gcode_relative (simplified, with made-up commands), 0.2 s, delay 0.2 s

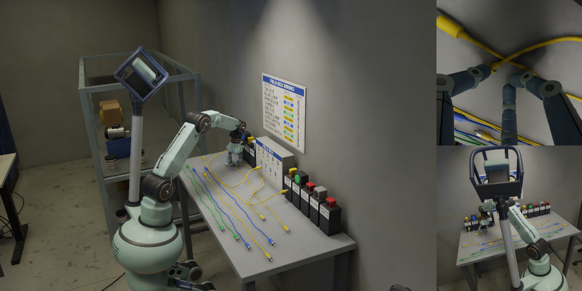R 502 255 23, -12 14 -98, -17 -98 -11, 20, tips 0 -35 147, 8 5 147, -8 5 147. Base. Camera -449 -1506 937, 41 84 -37, 88 -46 -7

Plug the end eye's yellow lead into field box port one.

G91 G1 X0.0 Y0.0 Z0.0 A0.0 B0.0 C0.0 S14.2
M100 (thumb) 0.0 1.1 -1.2
